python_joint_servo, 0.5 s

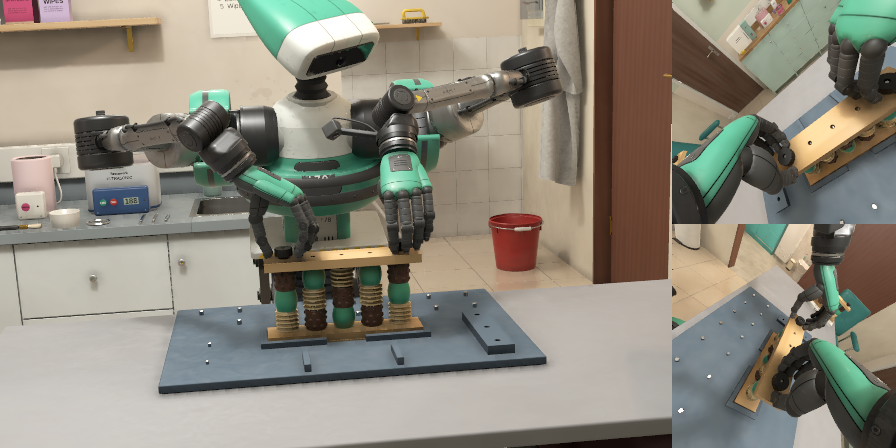R joints 108 38 -88 78 123 -73 -52, 564 -87 161, 0 1 -100, 1 100 1, 31, tips 15 24 124, 21 70 126, 4 70 125, -13 70 122, -27 72 109. L joints 128 39 -108 107 75 -68 68, 563 89 160, -1 2 -100, -100 5 1, 31, tips 16 -24 124, 21 -69 125, 4 -69 125, -13 -70 122, -27 -72 109. Torso joints 189. Base. Camera 1998 -119 490, -98 8 -20, 9 99 -5
right.servo_j([1.883, 0.670, -1.531, 1.364, 2.140, -1.279, -0.902])
right.gripper.move(0.031)
right.move_thumb(0.015, 0.024, 0.124)
right.move_index(0.021, 0.070, 0.126)
right.move_middle(0.004, 0.070, 0.125)
right.move_ring(-0.013, 0.070, 0.122)
right.move_little(-0.027, 0.072, 0.109)
left.servo_j([2.226, 0.687, -1.884, 1.860, 1.313, -1.194, 1.191])
left.gripper.move(0.031)
left.move_thumb(0.016, -0.024, 0.124)
left.move_index(0.021, -0.069, 0.125)
left.move_middle(0.004, -0.069, 0.125)
left.move_ring(-0.013, -0.070, 0.122)
left.move_little(-0.027, -0.072, 0.109)
torso.move(0.189)
base.move(0.000, 0.000, 0.000)

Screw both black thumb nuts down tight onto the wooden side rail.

right.servo_j([1.855, 0.412, -1.488, 0.958, 2.229, -1.701, -1.498])
left.servo_j([2.240, 0.460, -1.910, 1.718, 1.345, -1.558, 1.783])
left.gripper.move(0.018)
left.move_thumb(0.016, -0.026, 0.124)
left.move_index(0.021, -0.068, 0.125)
left.move_ring(-0.013, -0.066, 0.122)
left.move_little(-0.027, -0.068, 0.109)
